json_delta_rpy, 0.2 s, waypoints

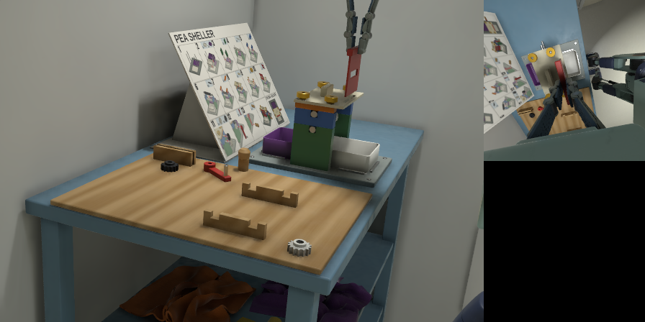R 389 -245 1132, 0 0 -100, -100 1 0, 11. Base. Camera 116 995 1262, 36 -88 -31, -91 -40 6

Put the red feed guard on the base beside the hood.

{"arm": {"position": {"x": 2.2, "y": -0.8, "z": -8.1}, "grip": 0.00}, "base": {"forward": 0.5, "left": 0.6, "turn_left": 0.0}}
